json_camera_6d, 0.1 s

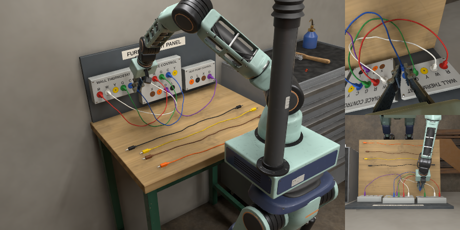R -156 -123 1527, -25 50 83, -85 30 -43, 11. Base. Camera 785, -6 -87 -48
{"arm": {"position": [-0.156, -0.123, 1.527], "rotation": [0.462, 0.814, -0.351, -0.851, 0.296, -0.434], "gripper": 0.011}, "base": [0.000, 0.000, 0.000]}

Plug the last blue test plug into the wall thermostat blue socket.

{"arm": {"position": [-0.162, -0.128, 1.538], "rotation": [0.463, 0.814, -0.352, -0.851, 0.296, -0.434], "gripper": 0.000}, "base": [0.000, 0.000, 0.000]}
